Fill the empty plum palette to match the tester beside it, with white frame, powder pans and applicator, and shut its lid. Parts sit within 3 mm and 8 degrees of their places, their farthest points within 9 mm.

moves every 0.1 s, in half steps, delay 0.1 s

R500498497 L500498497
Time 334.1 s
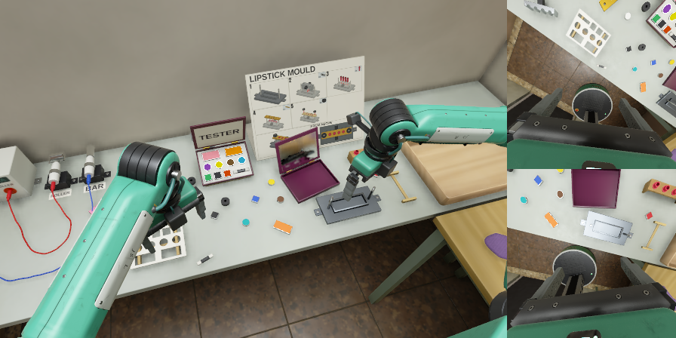C553 R567664361501600500578500563110e659622364 L459649323500600500578500563110e436609234

B503501495
B509503484
B519505468
B528508453
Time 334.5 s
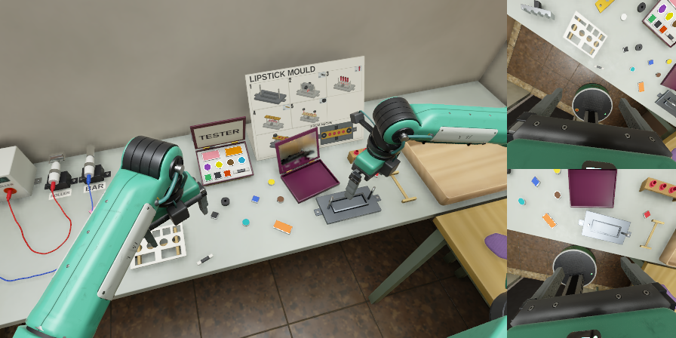C553 R571663364501600500580499559110e662622362 L461648330500600500580500559110e433609243

B535509441
B539510433
B542510429
B542511429
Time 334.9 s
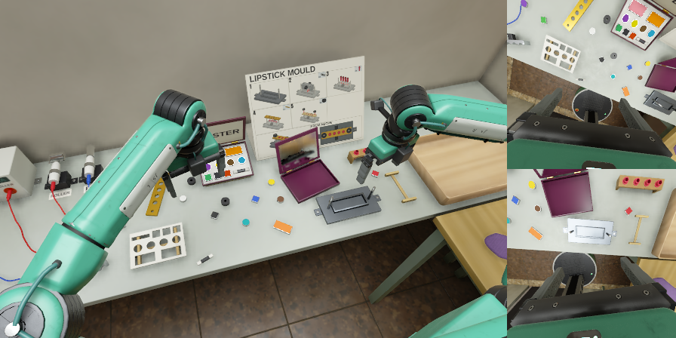C553 R584664374501600500590500543110e674622355 L470649362500600500590500543110e427609281

B540510433
B535509441
B527507453
B519505467
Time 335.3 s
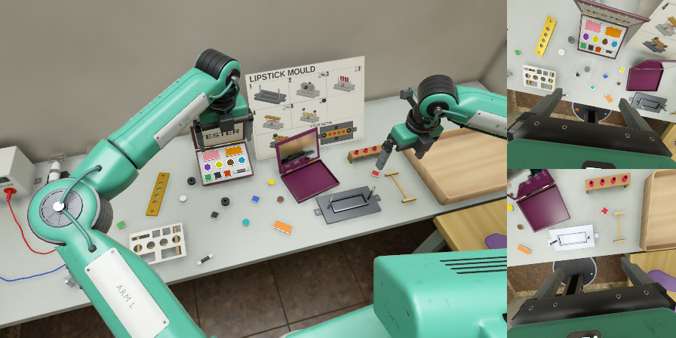C553 R599664381501600499596500527110e684622346 L484649389500600500596500527110e428609316

B509503483
hold
hold
hold
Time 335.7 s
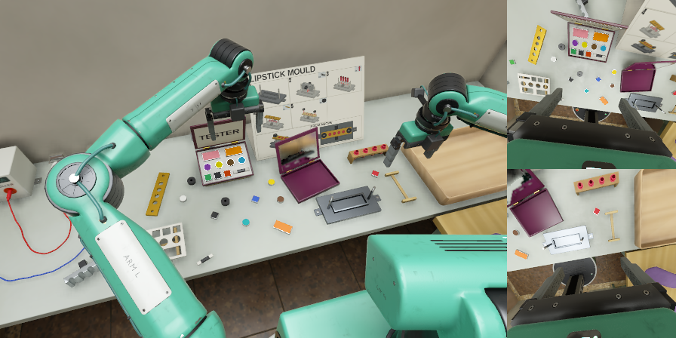C553 R602664381500600500597500524110e686622344 L488648392500600500597500524110e428609322

hold
R499500502 L489508491500498500460
L478514476500496500460
L467522465500484500460
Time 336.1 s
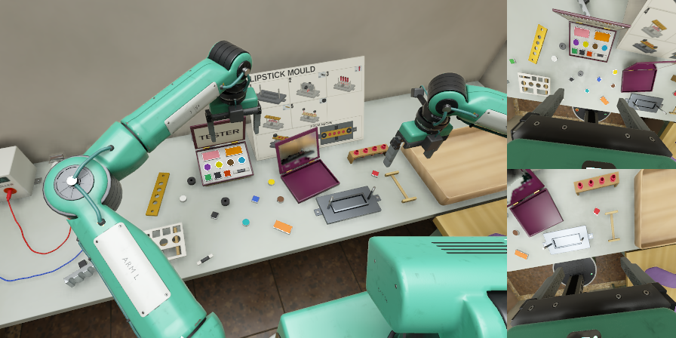C553 R602664382500600499597500524110e686622344 L485650391500600500597500525082e426610320

L461528459500470500460
L459530458500460500470
L459530458500454500500
L459530458500448500500
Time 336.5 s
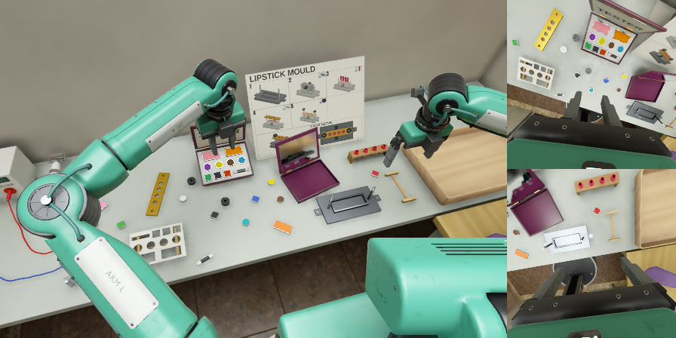C553 R601664381501600499597500524110e686622344 L477657383500600500586500550038e417613312

L459530458500444500500e464506456
L459530458500440500500
L459530458500438500500
L459530458500436500500
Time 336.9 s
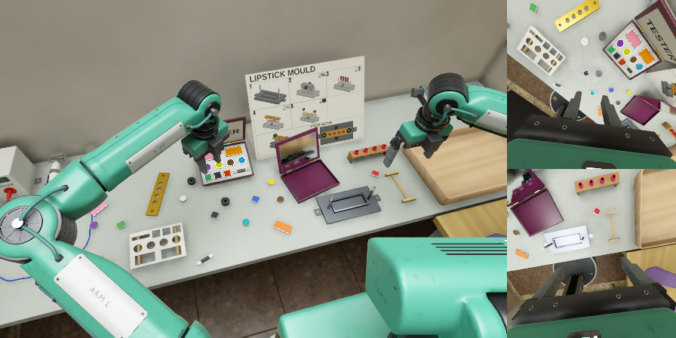C553 R601664381501600499597500524110e686622344 L468663374500600500557500582038e409615302

L461530459500432500500
L461530459500428500500e472510456
L459530458500428500500e473510454
L459530458500426500500e475510453
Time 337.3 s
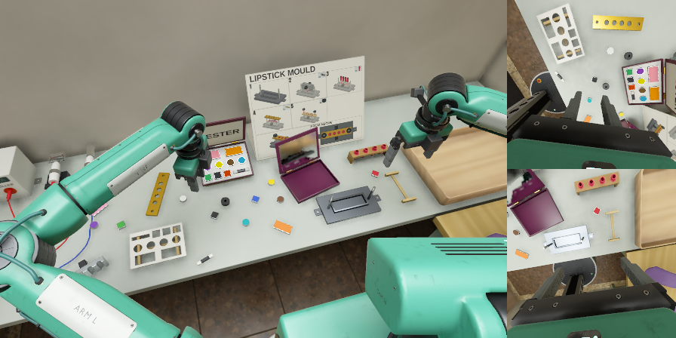C553 R601664381501600499597500524110e686622344 L460670366500600500509500600038e403617292

L459530458500426500500
L461530459500426500500
L461530459500426500500
L461532459500424500500
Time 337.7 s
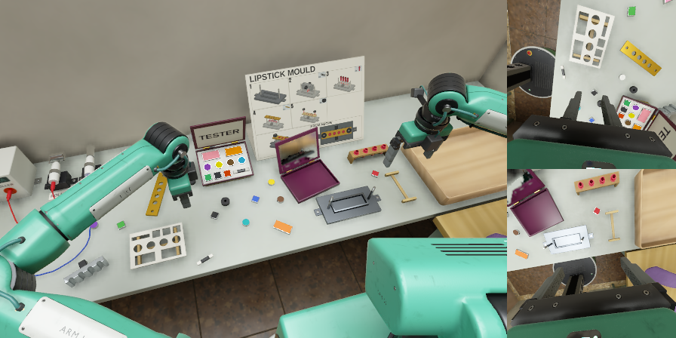C553 R601664381501600499597500524110e686622344 L451677358500600500456500590038e397621282

L461530459500426500500
L461530459499428502500e483516452
L462532458499430502500e486512452
L462532461500432500500
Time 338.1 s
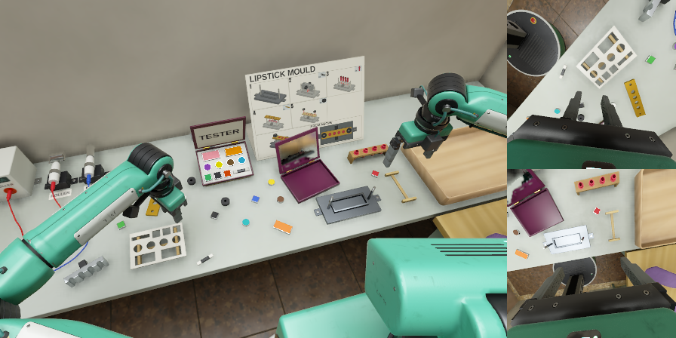C553 R601664381501600499597500524110e686622344 L443684350500600500416500555038e394625271

L462534461500436500500
L464538462500440500500
L467542465502442501500
L472546468502446501500
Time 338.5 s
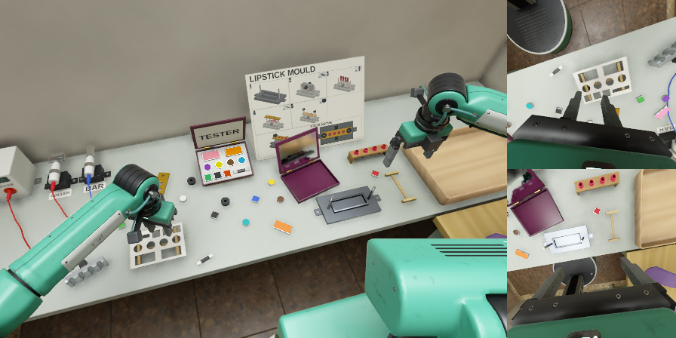C553 R601664381501600499597500524110e686622344 L435693342500600500401500512038e391631260

L475550471500450500500
L480552478499456502500
L486550486500464500500
L494540492500478500500
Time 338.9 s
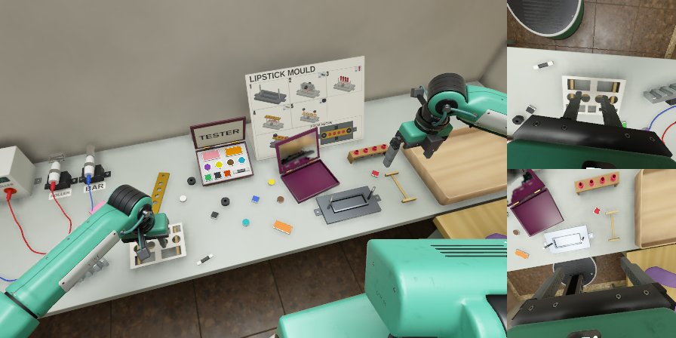C553 R601664381501600500597500524110e686622344 L431704338500600500402500480038e390636255

L498526496500490500500e500498506
L500512497
L501502498
hold
